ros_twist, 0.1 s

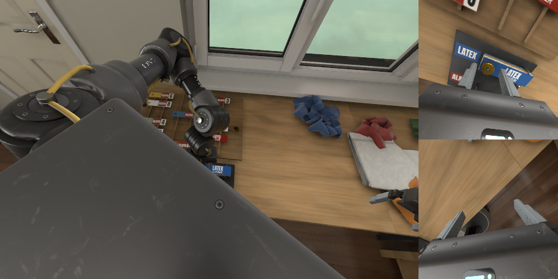R 517 -357 895, 0 0 -100, 0 -100 0, 110. L 278 229 806, 0 0 -100, 68 -73 0, 50. Head 40 60. Camera 101 43 1460, 38 32 -87, 64 -77 0

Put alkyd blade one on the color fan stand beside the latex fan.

right_twist: {linear: {x: 0.000, y: 0.000, z: 0.000}, angular: {x: 0.00, y: 0.00, z: 0.00}}
right_gripper: {position: 0.110}
left_twist: {linear: {x: -0.008, y: 0.114, z: 0.046}, angular: {x: 0.00, y: 0.00, z: 1.82}}
left_gripper: {position: 0.050}
head: {pan: 0.00, tilt: 0.00}
